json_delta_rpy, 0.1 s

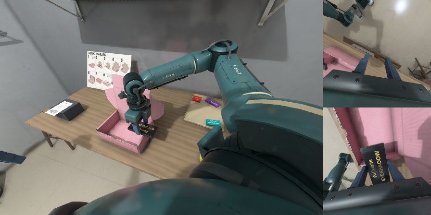R 382 -183 130, 0 0 -100, 47 -88 1, 57. L 498 203 170, -2 -26 -97, 73 65 -19, 46. Base. Head -40 41. Camera 94 -54 507, 57 -48 -66, -64 -77 0

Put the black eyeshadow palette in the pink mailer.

{"right": {"position": {"x": 23.3, "y": 12.1, "z": -1.3}, "grip": 0.49}}
